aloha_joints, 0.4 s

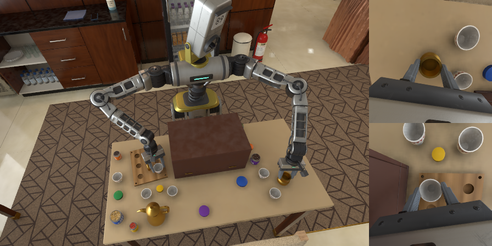R joints 86 75 -123 123 -129 45 44, 371 -291 60, 32 11 -94, 34 -94 0, 52. L joints 88 48 -119 70 -82 50 11, 542 362 57, 17 -3 -98, -17 -99 0, 51. Torso joints 448. Base. Camera 950 -188 1105, -64 7 -77, 16 99 -5
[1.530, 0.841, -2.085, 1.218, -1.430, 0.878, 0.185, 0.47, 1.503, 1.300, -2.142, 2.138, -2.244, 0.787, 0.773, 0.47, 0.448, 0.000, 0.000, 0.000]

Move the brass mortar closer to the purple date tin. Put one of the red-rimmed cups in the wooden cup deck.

[1.528, 0.842, -2.087, 1.221, -1.434, 0.874, 0.189, 0.37, 1.450, 1.277, -2.136, 2.109, -2.295, 0.754, 0.809, 0.38, 0.448, 0.000, 0.000, 0.000]
